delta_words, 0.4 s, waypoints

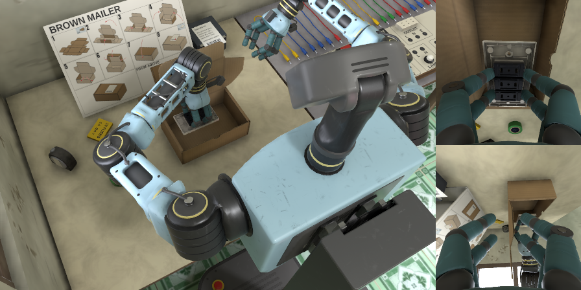R 140 902 877, -59 73 -36, 49 -4 -87, 34, tips 18 -25 131, 19 25 131, -19 25 131, -19 -26 131. L -33 986 690, 0 100 0, 49 0 -87, 37, tips 18 27 130, 19 -26 130, -19 -27 130, -19 27 130. Base. Camera 1098, 3 86 51, 100 -3 0

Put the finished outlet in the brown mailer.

R right 1 up 2 near 2 tipaway 0t500500500i500500500m500500500r500500500 L right 1 up 1 near 2 tipaway 0 close 15t500484495i500526491m500527490r500473490 B499500500
